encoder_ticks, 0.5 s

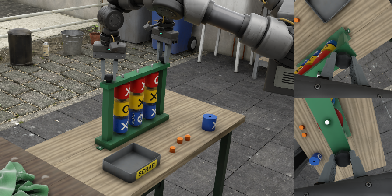R joints 121 -2 -129 84 -52 34 -66, 561 -42 278, 0 0 -100, 90 -44 0, 29. L joints 111 17 -125 60 -75 31 62, 656 274 277, 0 0 -100, 93 36 0, 29. Torso joints 729. Base. Camera 56 1536 783, 31 -87 -38, -93 -36 6
3420,2021,580,3007,1454,2436,1293,29,3306,2240,624,2728,1196,2405,2755,29,729,0,0,2048

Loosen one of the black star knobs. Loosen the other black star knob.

3433,2013,554,3012,1487,2450,539,18,3302,2241,636,2723,1187,2398,3525,17,729,0,0,2048
